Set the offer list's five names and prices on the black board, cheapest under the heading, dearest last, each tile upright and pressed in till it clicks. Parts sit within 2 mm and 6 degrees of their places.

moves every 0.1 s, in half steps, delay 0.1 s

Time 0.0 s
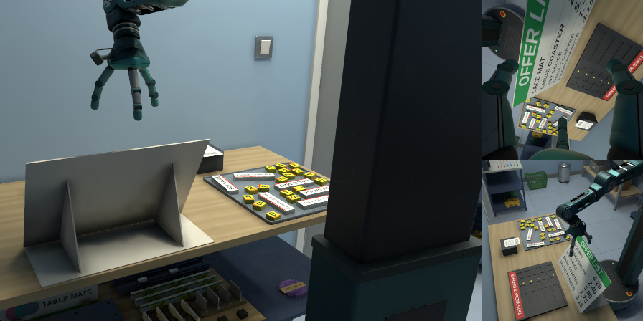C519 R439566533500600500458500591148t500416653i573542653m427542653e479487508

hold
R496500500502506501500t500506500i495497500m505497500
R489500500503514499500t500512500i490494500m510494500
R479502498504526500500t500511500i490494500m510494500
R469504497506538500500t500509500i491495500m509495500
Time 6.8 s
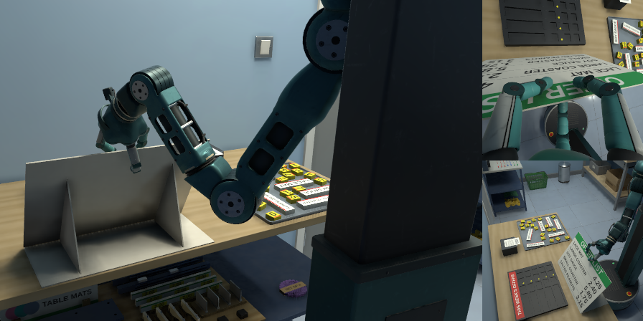C519 R444590509499583556600503498036t500475652i523513652m477513652e505591463

Rt500505500i496498500m504498500
Rt500505500i496498500m504498500
Rt500505500i496498500m504498500
Rt500499500i496497500m504497500
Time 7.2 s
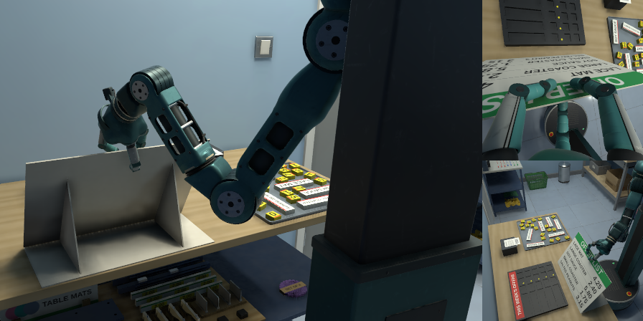C519 R444590509499583556600503498025t500480653i519511653m481511652e505591463

Ri496497500m504497500
Ri495497500m504497500
Ri495497500m505497500
Ri495497500m505497500
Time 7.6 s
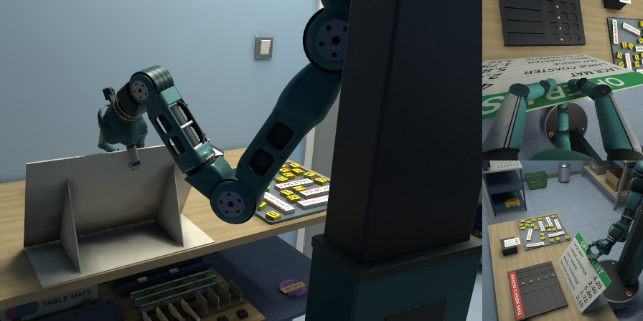C519 R444590509499583556600503498020t500479653i515509653m486508653e505591463

Ri494497499m505497500
Ri493496499m505497500
Ri493496499m505497500
Ri493496499m501500500
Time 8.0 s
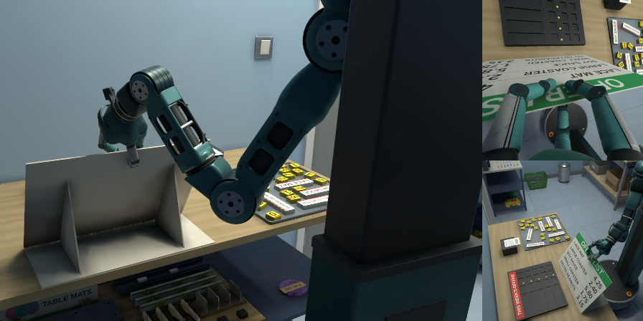C519 R444590509499583556600503498013t500479653i511506654m491505653e505591463

Rt500509496i487493492m512493492
Rt500527485i467481470m533481471
Rt500538472i455474445m545474446
Rt500532472i455474437m547473436
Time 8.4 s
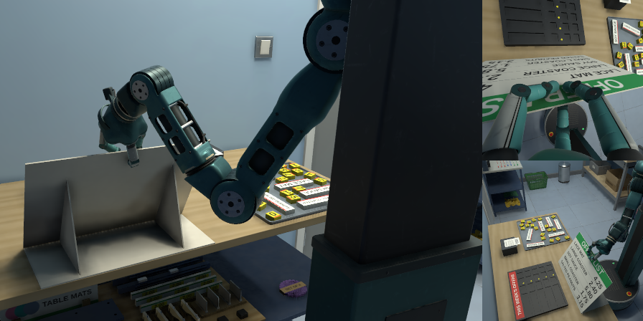C519 R444590509499583556600503498000t500492646i506503651m492505653e505591463

Rt500527476i457475440
R501492496t500526478i457475441m547473437
R503482493
R500464496499498502500
